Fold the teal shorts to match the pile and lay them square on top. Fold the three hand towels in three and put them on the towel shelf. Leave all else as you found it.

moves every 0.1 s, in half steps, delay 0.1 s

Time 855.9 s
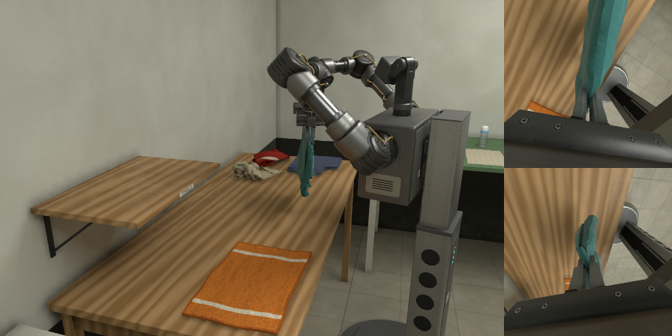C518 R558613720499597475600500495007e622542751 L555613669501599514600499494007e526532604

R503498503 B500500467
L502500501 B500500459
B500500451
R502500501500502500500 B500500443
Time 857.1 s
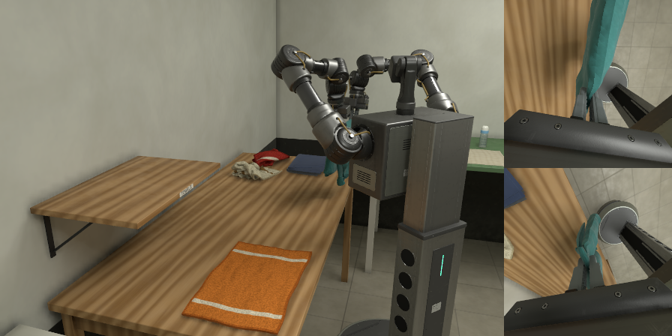C518 R623613749486597479582500443007e693543741 L593613707508599511582499442007e534532667

B500500415
B500500416
L500500498 B500500418
B500500420
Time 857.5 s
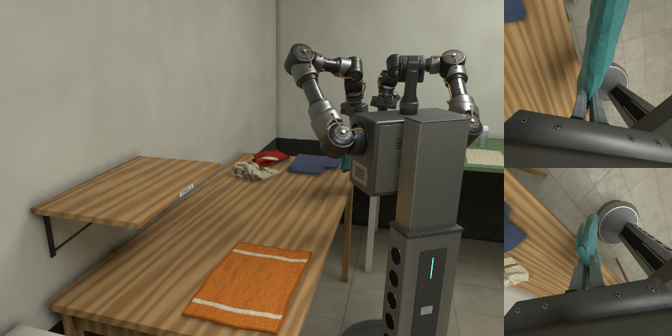C518 R654613750481597483565500424007e721543724 L616613716511599508565499424007e548532692

B500500426
B500500431
B500500435
B499500441
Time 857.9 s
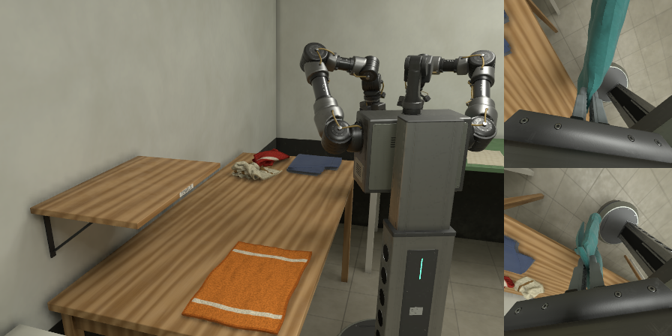C518 R683613743477597488546500411007e740543706 L638613719512599506546499411007e565532709

L498498499 B499500448
B500500457
R498498500 B500500464
R497498503 L496500501 B500500473
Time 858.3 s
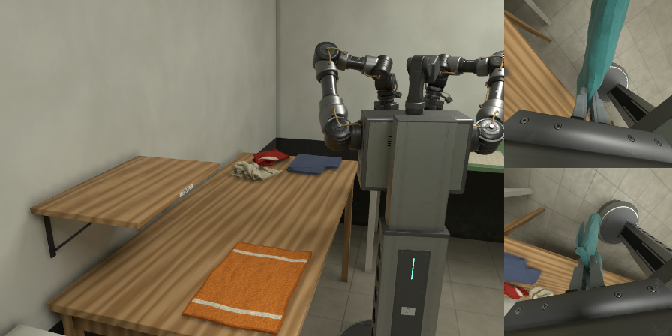C518 R697613737476597491536500407007e751543691 L649613719513599504536500407007e577532718

B500500481
R498498499500500500500 B500500490
R498498500 L496498499 B502500497
R498498500 B508500500
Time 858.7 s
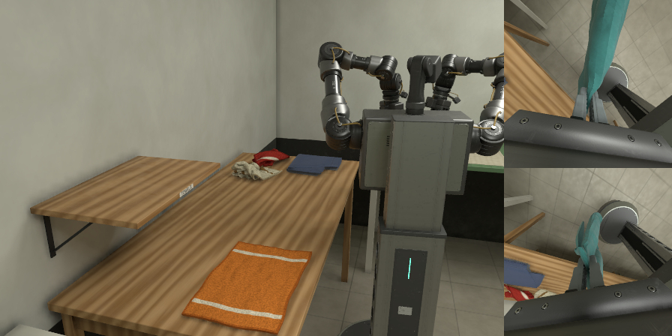C518 R700613735476597492533500406007e753543688 L652613719513599504532500405007e581532721

B516500501
B525500501
B534500502
B542500502
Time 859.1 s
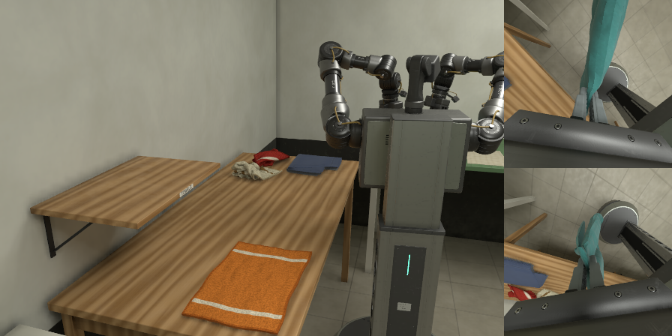C518 R702612744476597492533500406007e755543697 L654612728513599504532500405007e582532730

B548500501
B554500501
B561500501
B565500501
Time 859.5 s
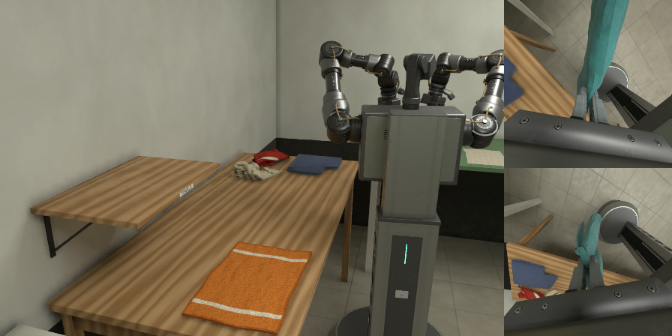C518 R706612766476597492533500406007e759543719 L658612750513599504532500405007e587532752

B568500500
B572500500
B572500501
B574500501
